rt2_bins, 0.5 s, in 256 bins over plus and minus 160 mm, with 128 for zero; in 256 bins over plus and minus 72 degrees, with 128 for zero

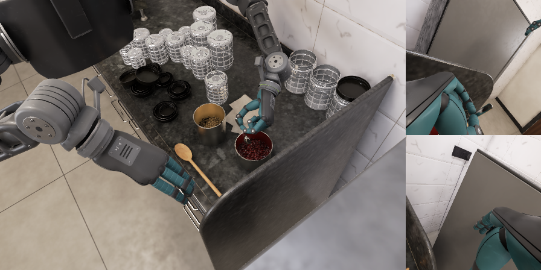R 635 -38 420, 1 13 -99, 86 50 8, 96, tips 15 -12 123, 21 106 124, 4 106 125, -13 107 122. L 506 239 190, -18 -88 -44, -98 21 0, 0, tips 17 -35 107, 19 -52 108, 7 -45 65, -10 -42 58. Base. Camera 924 -73 915, -53 24 -82, 56 82 -11

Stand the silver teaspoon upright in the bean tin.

0 128 128 128 128 128 128 0 128 128 128 128 128 128 128 128 128 128 128 128 116 131 87 128 128 128 255 128 127 127 128 128 128 128 128 128 128 128 128 128 128 128
